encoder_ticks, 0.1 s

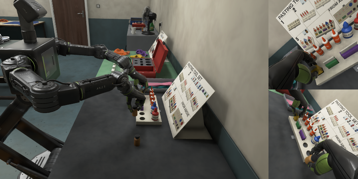R joints 89 49 -91 90 88 -51 4, 570 -192 107, -1 1 -100, 79 61 0, 21, tips 15 30 124, 24 66 125, 6 66 125, -10 42 56, -22 41 51. L joints 78 24 -82 84 44 -72 63, 618 77 72, 4 0 -100, -100 1 -4, 14, tips 15 -35 124, 23 -63 125, 6 -63 125, -10 -43 56, -22 -42 51. Torso joints 359. Base. Camera 542 -1013 620, 3 90 -44, 100 -2 2
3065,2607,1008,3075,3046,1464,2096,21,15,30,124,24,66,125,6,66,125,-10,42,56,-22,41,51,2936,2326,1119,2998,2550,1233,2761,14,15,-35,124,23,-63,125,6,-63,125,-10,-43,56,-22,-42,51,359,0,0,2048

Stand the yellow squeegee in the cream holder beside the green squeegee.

3065,2607,1008,3075,3046,1464,2096,6,16,40,121,23,59,123,6,61,123,-10,42,56,-22,41,51,2934,2324,1118,2997,2548,1235,2762,0,16,-46,120,23,-58,123,6,-58,123,-10,-43,55,-21,-42,51,359,0,0,2048
